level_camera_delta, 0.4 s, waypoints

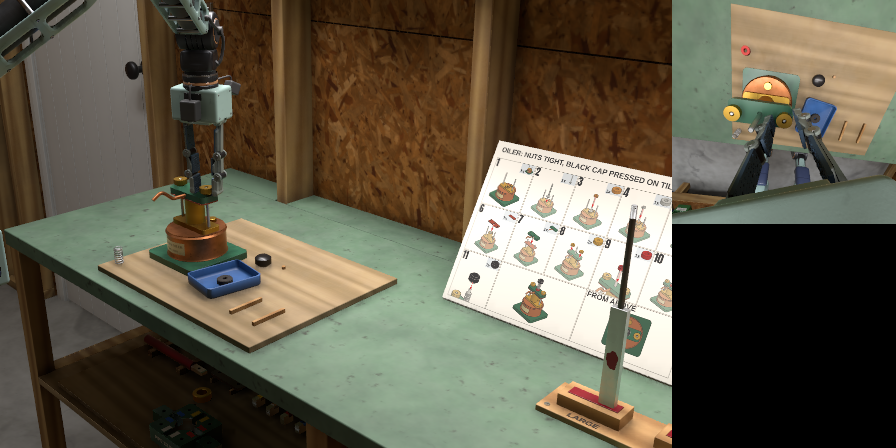R -246 473 1449, -1 100 0, 93 1 -36, 34. Base. Camera 650, 0 36 93, 100 0 0

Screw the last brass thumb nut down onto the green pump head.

R500500500500501500466 B500500500
